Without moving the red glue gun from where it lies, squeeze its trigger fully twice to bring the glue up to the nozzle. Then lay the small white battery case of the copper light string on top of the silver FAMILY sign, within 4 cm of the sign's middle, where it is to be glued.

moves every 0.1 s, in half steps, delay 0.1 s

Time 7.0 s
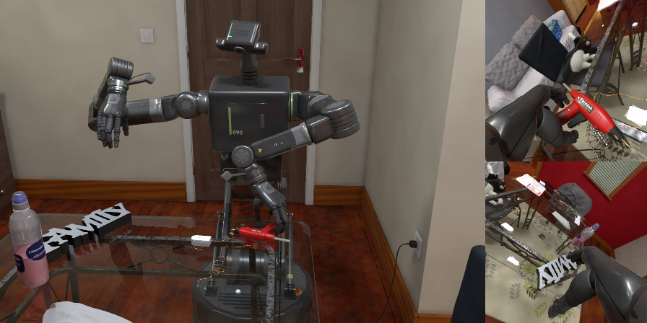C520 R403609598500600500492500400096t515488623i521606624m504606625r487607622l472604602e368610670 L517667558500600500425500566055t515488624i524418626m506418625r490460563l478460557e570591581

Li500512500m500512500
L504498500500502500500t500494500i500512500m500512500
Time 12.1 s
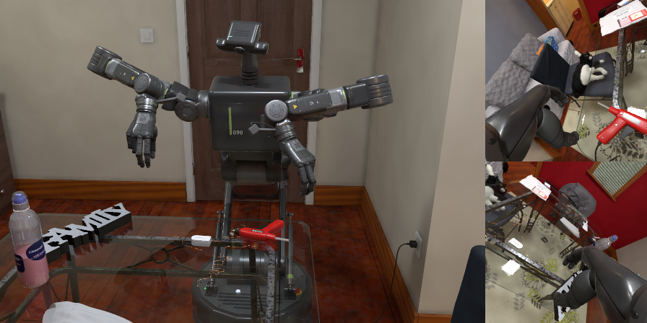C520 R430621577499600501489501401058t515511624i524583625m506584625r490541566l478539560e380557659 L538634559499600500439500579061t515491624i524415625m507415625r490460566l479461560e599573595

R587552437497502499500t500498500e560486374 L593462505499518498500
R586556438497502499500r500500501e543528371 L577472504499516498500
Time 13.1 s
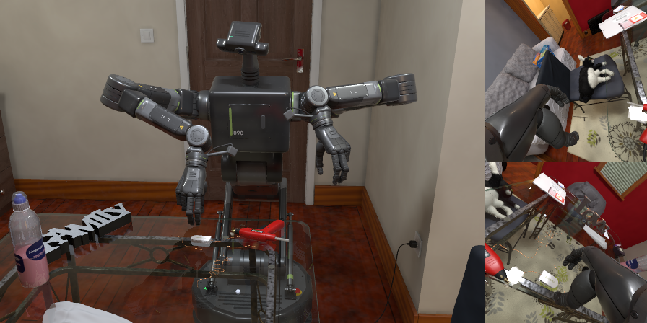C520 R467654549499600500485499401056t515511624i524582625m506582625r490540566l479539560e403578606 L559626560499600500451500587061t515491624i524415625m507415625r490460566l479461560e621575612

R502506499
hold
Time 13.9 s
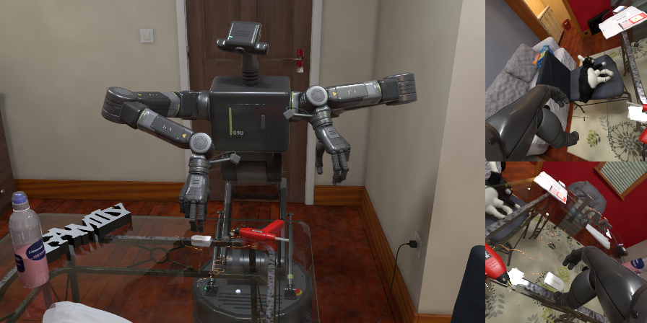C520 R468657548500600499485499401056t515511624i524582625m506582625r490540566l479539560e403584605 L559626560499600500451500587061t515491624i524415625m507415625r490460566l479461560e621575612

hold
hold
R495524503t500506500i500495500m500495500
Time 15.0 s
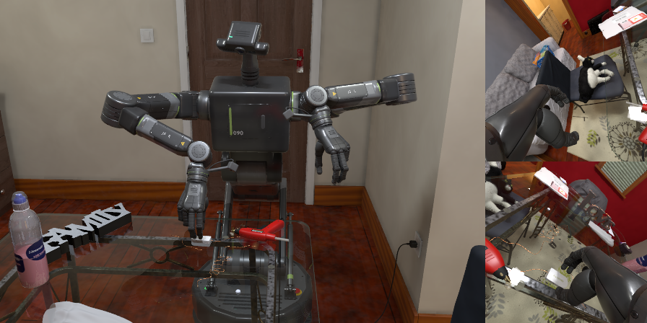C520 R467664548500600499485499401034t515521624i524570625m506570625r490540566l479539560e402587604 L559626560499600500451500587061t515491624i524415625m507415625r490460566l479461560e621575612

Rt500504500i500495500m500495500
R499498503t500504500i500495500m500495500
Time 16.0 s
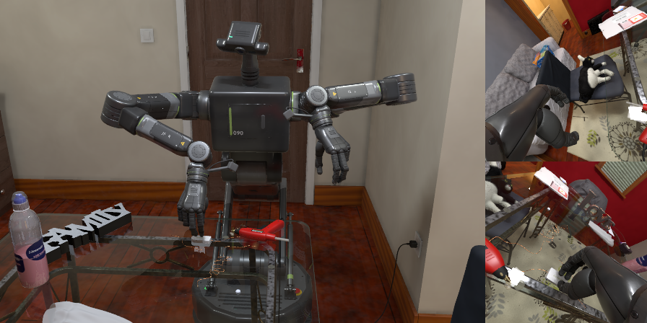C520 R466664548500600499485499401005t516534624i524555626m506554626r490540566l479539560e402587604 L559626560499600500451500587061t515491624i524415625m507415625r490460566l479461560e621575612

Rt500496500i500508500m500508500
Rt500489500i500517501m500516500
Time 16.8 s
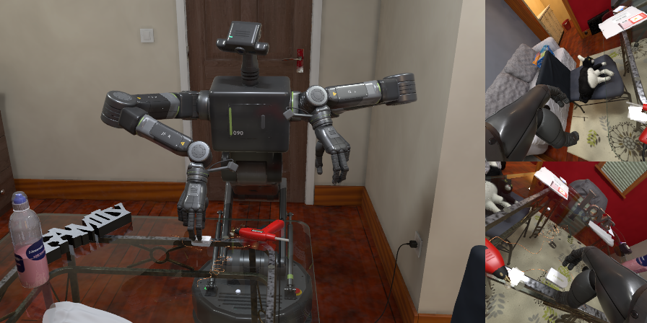C520 R466664548500600499485499401055t515512625i524582626m506582626r490540566l479539560e402587604 L559626560499600500451500587061t515491624i524415625m507415625r490460566l479461560e621575612

hold
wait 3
R501496502 L499496503
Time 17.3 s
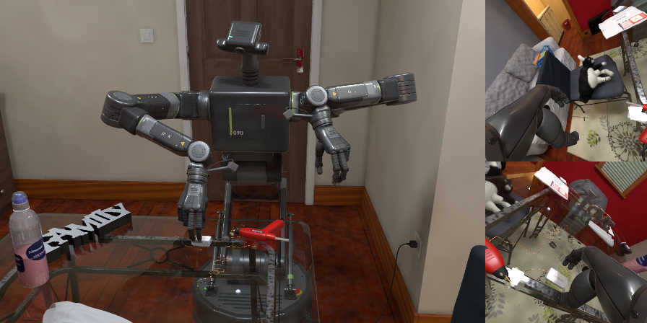C520 R466664548500600499485499401056t515511625i524582625m506583626r490540566l479539560e402587604 L559626560499600500451500587061t515491624i524415625m507415625r490460566l479461560e621575612

hold
R499494503e499502498 L499494503e498512496
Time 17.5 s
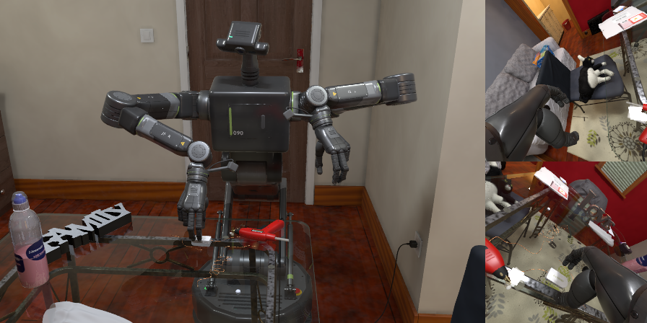C520 R467664548500600499485499401056t515511625i524582625m506583626r490540566l479539560e402587604 L559626560499600500451500587061t515491624i524415625m507415625r490460566l479461560e621575612

Re494510496 Le499522494
Re491518495 Le501530493
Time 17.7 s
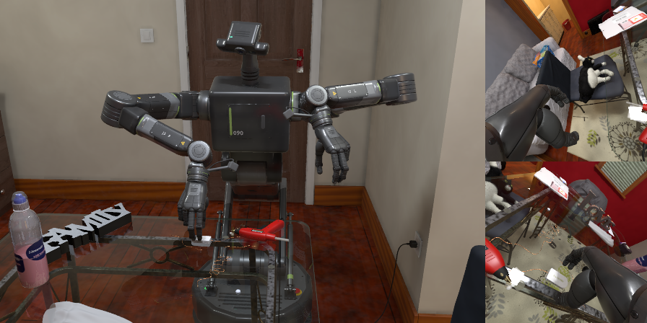C520 R467663548500600498485499401056t515511625i524582625m506583626r490540566l479539560e402587604 L559626560499600500451500587061t515491624i524415625m507415625r490460566l479461560e621576612

R499494498e489522494 Le501530493
Re489524494 Le500532491
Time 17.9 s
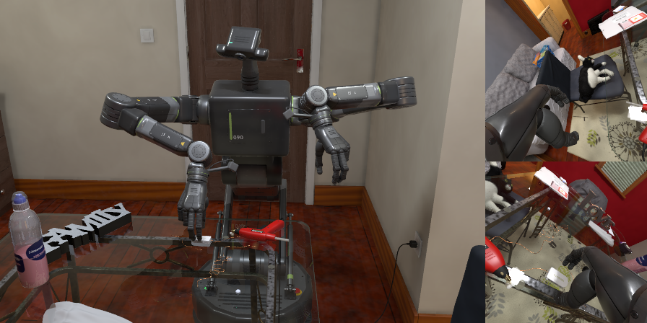C520 R466664549500600499485499401056t515511625i524582625m506583626r490540566l479539560e401589604 L559626560500600500451500587061t515491624i524415625m507415625r490460566l479461560e621579611

R499496503e488530493 Le499536489
Re489528494 Le499536487
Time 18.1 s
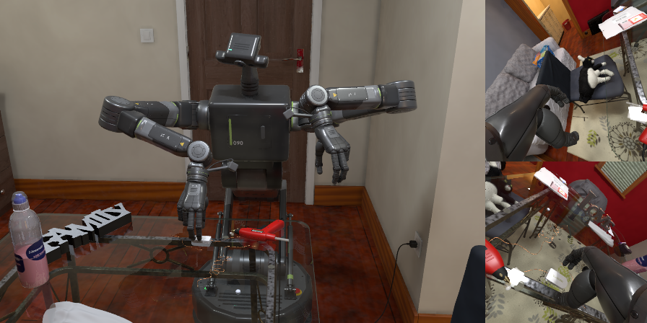C520 R466664548500600499485499401056t515511625i524582625m506583626r490540566l479539560e400592603 L559626560499600500451500587061t515491624i524415625m507415625r490460566l479461560e621582610

R499498503e490528493 Le497534488
Re492526493 L499498503e496532486
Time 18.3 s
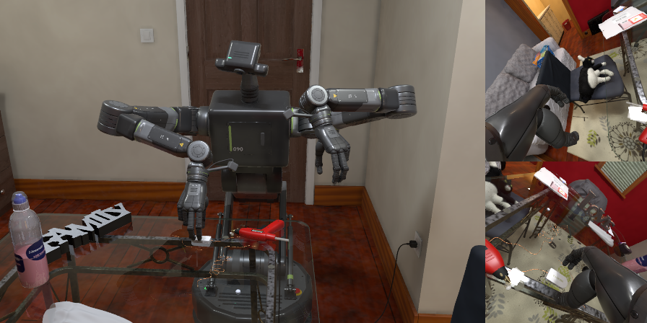C520 R466664548500600499485499401056t515511625i524582625m506583626r490540566l479539560e399595603 L559626560499600500451500587061t515491624i524415625m507415625r490460566l479461560e621586609

R501502502e494526492 Le496530486
Re495520494 L498498501e495522489
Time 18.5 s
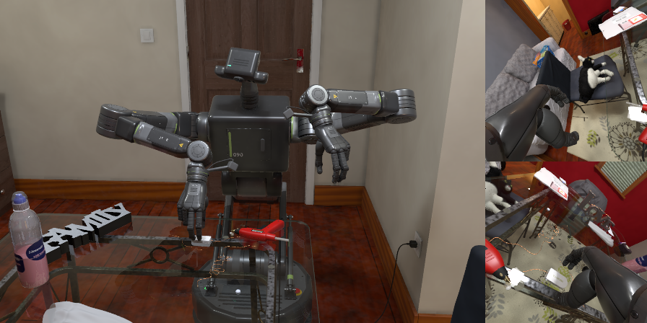C520 R466664548500600499485499401056t515511625i524582625m506583626r490540566l479539560e398597602 L559626560499600500451500587061t515491624i524415625m507415625r490460566l479461560e621589608

R499502503 Le494514492
R499500503
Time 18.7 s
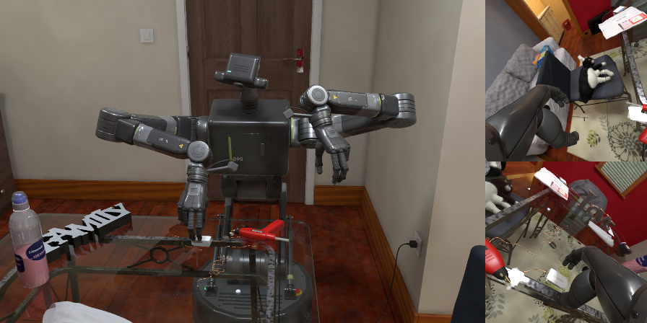C520 R467664548500600498485499401056t515511625i524582625m506583626r490540566l479539560e397599602 L559626560499600500451500587061t515491624i524415625m507415625r490460566l479461560e621592607

hold
hold
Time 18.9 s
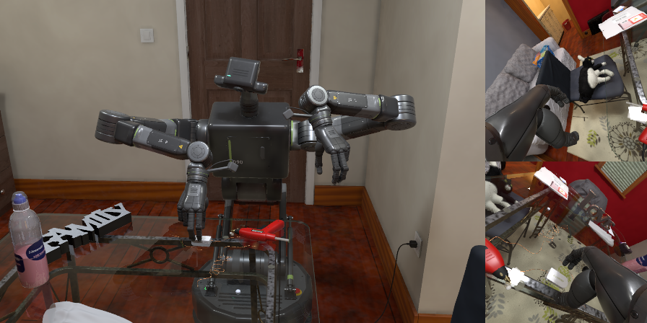C520 R466664548500600499485499401056t515511625i524582625m506583626r490540566l479539560e397600601 L559626560499600500451500587061t515491624i524415625m507415625r490460566l479461560e621593607

hold
L500502500
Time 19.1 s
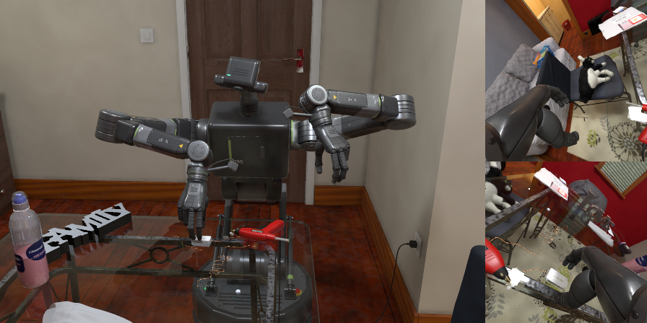C520 R467663548500600498485498401056t515511625i524582625m506583626r490540566l479539560e397600601 L559626560499600500451500587061t515491624i524415625m507415625r490460566l479461560e621592607

hold
R500502500t500506500i500495500m500495500
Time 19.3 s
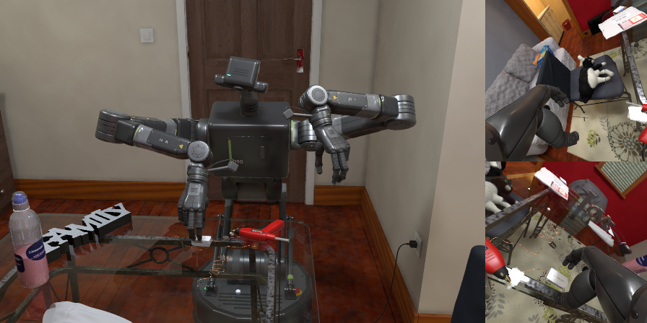C520 R467664548500600499485499401056t515511625i524582625m506583626r490540566l479539560e397600601 L559626560499600500451500587061t515491624i524415625m507415625r490460566l479461560e621592607

R502510499500502500500
R502516499t500506500i500495500m500495500
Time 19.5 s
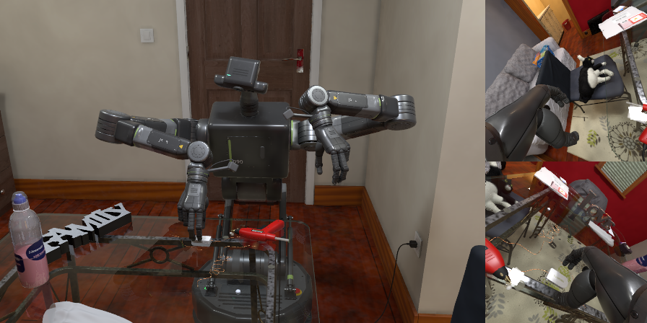C520 R467664548500600499485499401054t515512625i524581626m506582626r490540566l479539560e397600601 L559626560499600500451500587061t515491624i524415625m507415625r490460566l479461560e621593607

R501520502t500504500i500495500m500494500
R501516502t500504500i500495500m500494500
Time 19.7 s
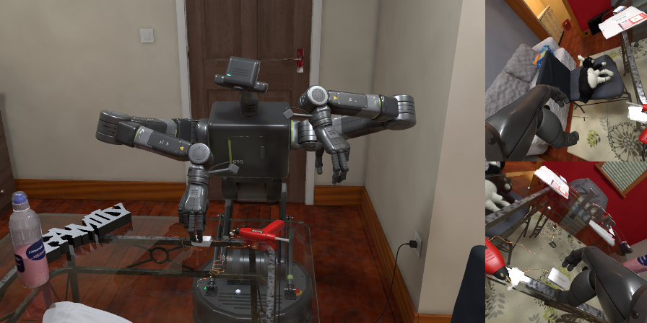C520 R467666548500600499484499401046t515517625i524578626m506578626r490540566l479539560e398601600 L559626560499600500451500587061t515491624i524415625m507415625r490460566l479461560e621593607

R501514502t500504500i500494500m500494500
R498510501t500504500i500494500m500494500
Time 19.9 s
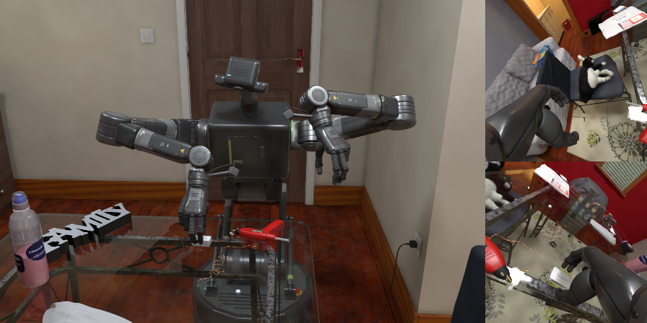C520 R467668548500600499484499401040t515519625i524574626m506574626r490540566l479539560e398601600 L559626560499600500451500587061t515491624i524415625m507415625r490460566l479461560e621593607

R499506503t500505500i500494500m500494500
Ri500494500m500494500
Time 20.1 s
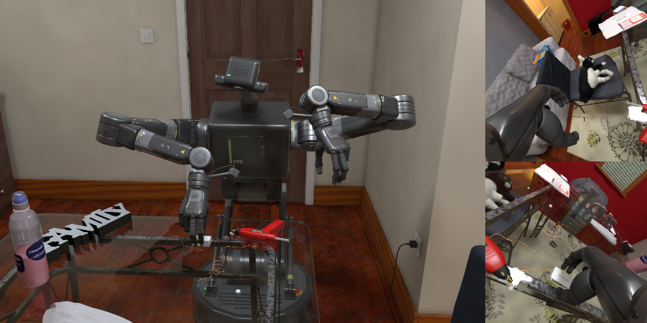C520 R467668548500600499484499401036t515520625i524571626m506570626r490540566l479539560e398602600 L559626560499600500451500587061t515491624i524415625m507415625r490460566l479461560e621592607

R498506501t500506500i500494500m500494500
Rt500506500i500494500m500494500
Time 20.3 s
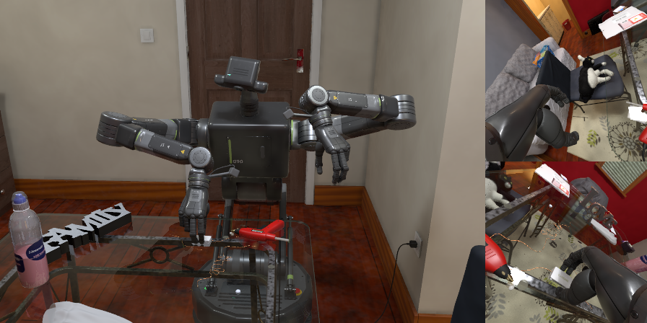C520 R467668548500600499484499401031t515521625i524567626m506567626r490540566l479539560e398602600 L559626560499600500451500587061t515491624i524415625m507415625r490460566l479461560e621593607

Rt500508500i500494500m500494500
Rt500509499i500494499m500494499
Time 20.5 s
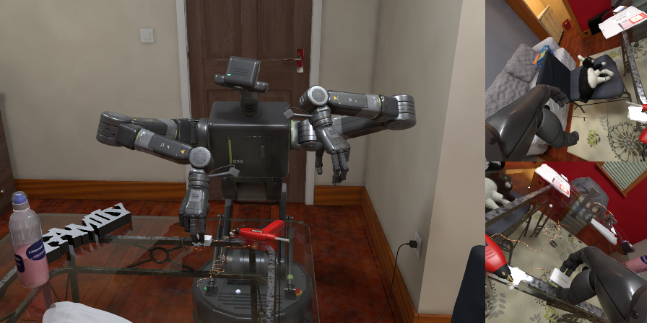C520 R467668548500600499484499401027t515521625i524563626m506563626r490540566l479539560e398602600 L559626560499600500451500587061t515491624i524415625m507415625r490460566l479461560e621593607

Rt501506499i500498499m500498499
Rt501510498i499497499m500497498r500500499l500500499
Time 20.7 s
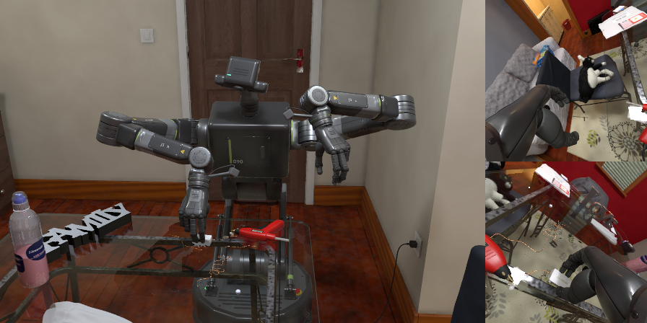C520 R467668548500600499484499401024t514522626i524561626m506561626r490540566l479539560e398602600 L559626560499600500451500587061t515491624i524415625m507415625r490460566l479461560e621593607

Rt501515497i499496499m500496498r500500497l500500497
Rt502517496i499495498m500495497
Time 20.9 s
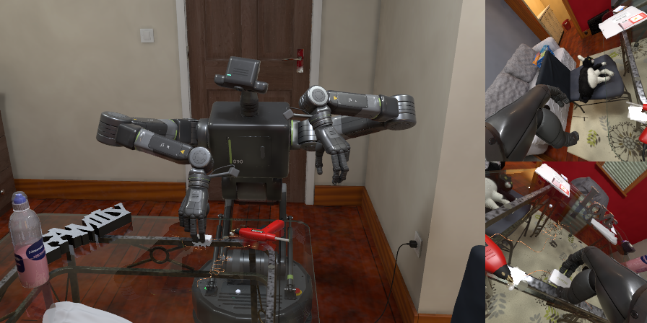C520 R467668548500600499484499401024t514522625i524561625m506560626r490540566l479539560e398602600 L559626560499600500451500587061t515491624i524415625m507415625r490460566l479461560e621593607

Rm500495498r500500497l501500497
R498502501t502517496i499494498m500494498r500500497l501501498
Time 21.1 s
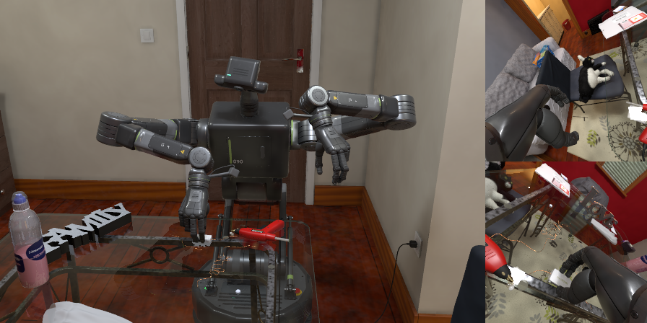C520 R467668548500600499484499401022t515523625i524561625m506560625r490540564l479539557e398602600 L559626560499600500451500587061t515491624i524415625m507415625r490460566l479461560e621593607

R498494501t501516497l501501498
R498482501r500500497l500500498
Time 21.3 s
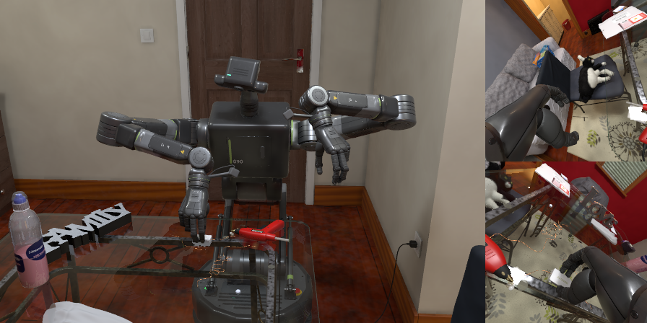C520 R467668548500600499484499401022t515524625i524561625m506561625r490540562l479540556e398602600 L559626560499600500451500587061t515491624i524415625m507415625r490460566l479461560e621593607

R499466503
R499454503i499492498m499492497r500501497l500500498
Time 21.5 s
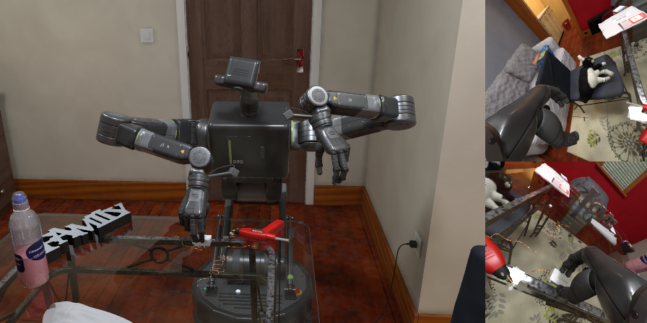C520 R467667548500600499484499401022t515524625i524561625m507561626r490540561l479540555e398601600 L559626560499600500451500587061t515491624i524415625m507415625r490460566l479461560e621593607

R499446503e497480508
R498454501r500501497l500501498e499488507
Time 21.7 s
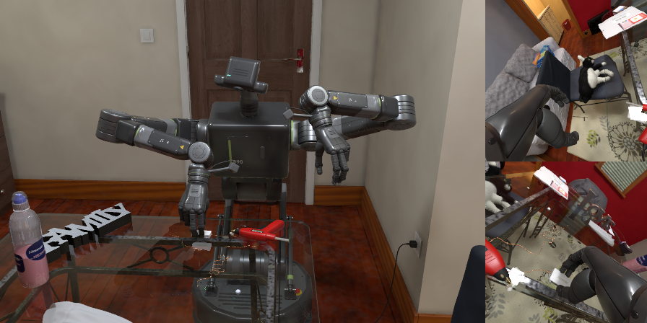C520 R467663548500600499484499401022t515524625i524561626m507561626r490540559l479540554e398599601 L559626560499600500451500587061t515491624i524415625m507415625r490460566l479461560e621593607

R498474501
hold
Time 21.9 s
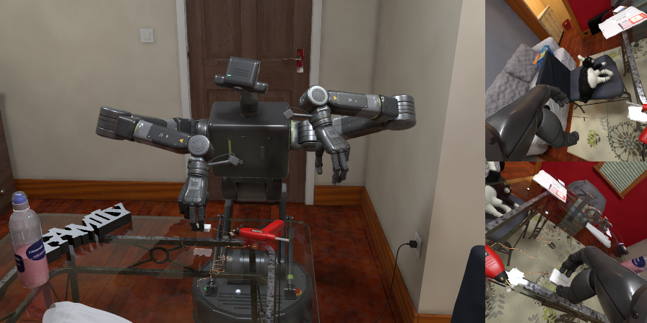C520 R467658548500600499484499401022t515524625i524561626m506561626r490541558l478540553e397597602 L559626560499600500451500587061t515491624i524415625m507415625r490460566l479461560e621593607

Ri498493498r500501499l500501499
hold
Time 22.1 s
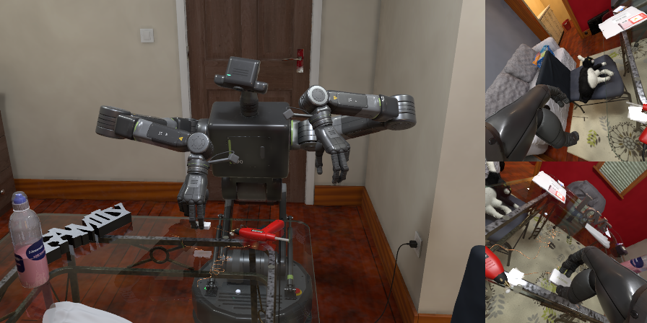C520 R467657548500600499484499401022t515524625i524561626m506561626r490541557l478541552e397597602 L559626560499600500451500587061t515491624i524415625m507415625r490460566l479461560e621593607

L495500503t500497500i500503500m500503500
R498502501499494494500r499502499 L474508506498494501500t500495500m500502500
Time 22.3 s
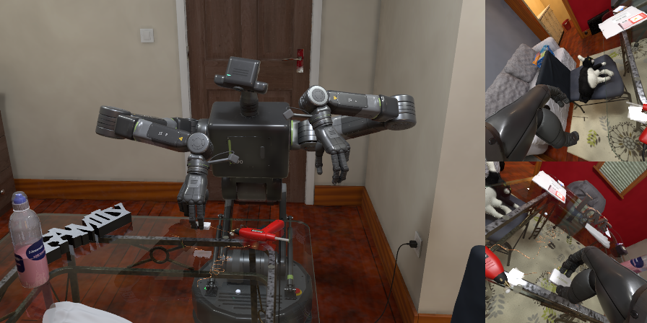C520 R467657548500600499484499401022t515524625i524561626m506561626r490542556l478542551e397597602 L559626560499600500451500587061t515491624i524415625m507415625r490460566l479461560e621593607

R497506499500488487500 L447522509495486504500t501482499i499509500m500508499r500499498l500500498
R495512498500482480500 L419536511493480508500t500499500i500501500m500500501r500499500l500500499e439474449
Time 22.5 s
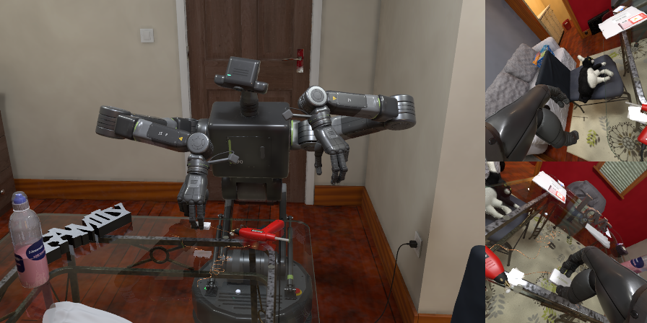C520 R467657548501600499485499401022t515524625i524561626m506561626r490542556l478542551e397597603 L558627560499600500450500586056t515489624i524417625m507417625r490460566l479461560e620592606

R494514496499480478500 L406548511492476511500t501489499i500507500m500507500r500500499l500500499e422458451
R494514496498478477500 L405558514492476511500t500507501i501498501m500499501r500500501l500500501e407460448
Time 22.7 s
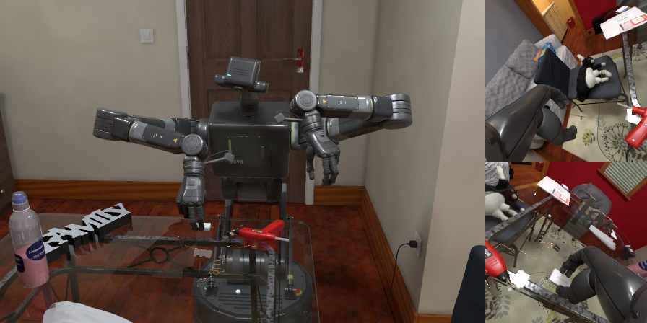C520 R467659548508600499491500400022t515524625i524561626m506561626r489543556l478542551e393600605 L550630561497600497444501583043t515480624i523422625m507421625r490460565l479461559e614590601

R496512495500478476500e463526530 L409564514492476511500i500498500e406474445
R496510495499480478500e472512529 L416574513492476511500e400480447
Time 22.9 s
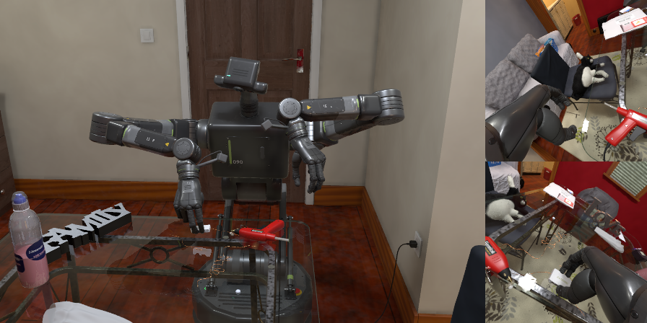C520 R467660547515599500498500400022t515524625i524561626m506561626r489543556l478542551e389604608 L540636562494600494437501578041t515479624i524423625m507423625r490460565l478461559e605585596

R496508497498484481500e480508523 L428578512492476511500t500503500e403490453
Re486510513 L447574509492478511500e423506459
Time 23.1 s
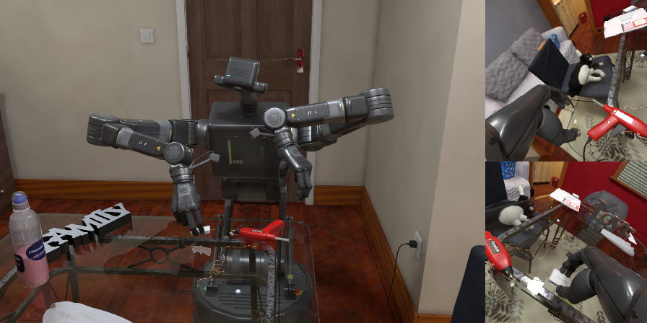C520 R467662546523597501506500400022t515524625i524561626m506561626r489543556l478542551e386605611 L531643563491599490431501572051t515486625i523420625m507420626r490460566l478461560e595583590

L468560506493482510500e449520467
L486536504496488506500
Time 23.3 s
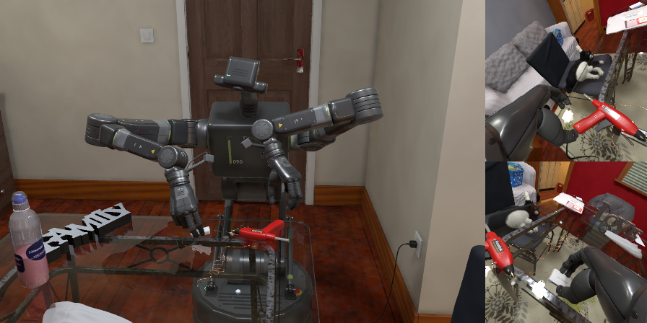C520 R466662546527596502510499400022t515524625i524561626m506561626r489543556l478542551e384606613 L525651563489598486425501567052t515486625i523419625m507420626r490460566l478461560e587583586

R503496501500500500500
hold
